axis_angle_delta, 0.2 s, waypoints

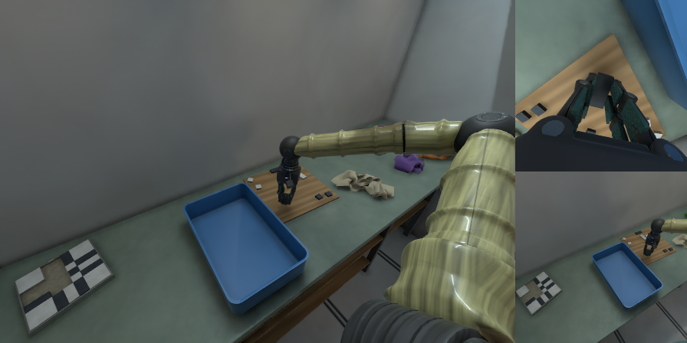R 607 -529 78, 1 0 -100, 82 57 1, 25. Base. Camera 122 -51 706, 66 -46 -60, -57 -82 0

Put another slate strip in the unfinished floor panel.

position: 0.4 2.0 4.7; rotation: -0.03 0.37 -0.93 1.0; gripper: 2.0
